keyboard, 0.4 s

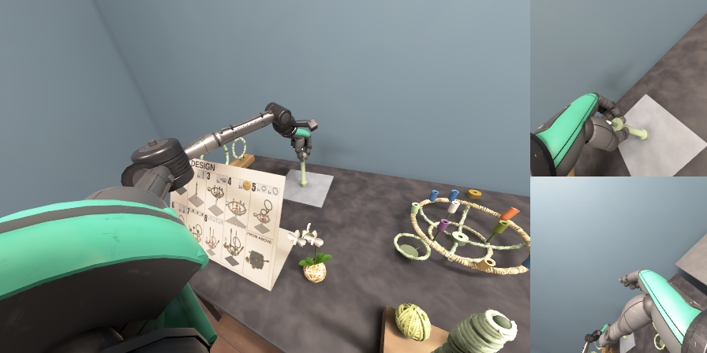R 432 -14 0, -58 -4 81, 81 5 58, 96, tips 15 -12 123, 21 106 124, 4 106 125, -13 107 122, -28 104 102. L 85 371 621, -2 100 0, -64 -2 -77, 7, tips 20 -36 123, 23 -58 124, 5 -57 124, -10 -40 59, -21 -40 53. Base. Head 48 28. Camera 521, -9 57 81, 99 15 0

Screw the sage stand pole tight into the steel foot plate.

L> a1 f1 s1 e39 x7 thumb -3 1 1 ring -1 -1 -1 little 0 -1 -1
